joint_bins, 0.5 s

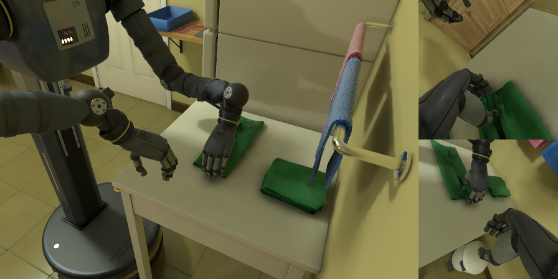R joints 88 54 -110 124 -132 44 -132, 457 -130 927, 1 0 -100, 77 64 0, 34, tips 15 22 124, 21 71 125, 4 71 125, -12 71 122, -28 74 109. L joints 30 7 -22 79 48 -92 -64, 523 64 820, 0 7 -100, 0 100 7, 41, tips 15 -19 124, 21 -75 125, 4 -75 125, -12 -75 122, -27 -78 109. Torso joints 733. Base. Camera 802 -524 1422, -36 71 -61, 88 47 4

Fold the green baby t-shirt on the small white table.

128 128 128 128 128 128 128 90 128 128 128 128 128 128 128 128 128 128 128 128 128 128 128 128 130 125 126 130 131 128 110 128 128 128 128 128 128 128 128 128 128 128 128 128 128 128 128 128 128 128
